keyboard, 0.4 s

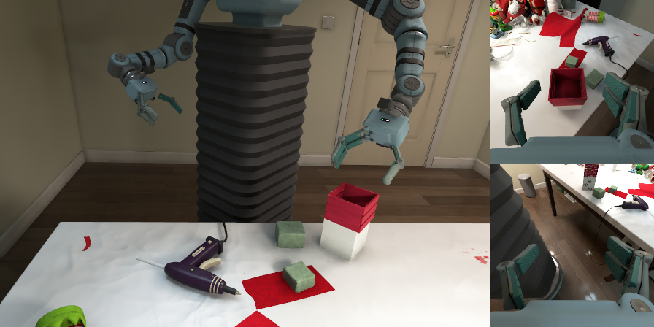R -222 319 1026, 73 54 -41, -49 0 -87, 110. L 258 306 661, -54 60 -59, -75 -3 66, 105. Camera 485, 2 42 91, 100 -5 0

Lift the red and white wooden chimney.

L> d16 f5 w9 q1 l2
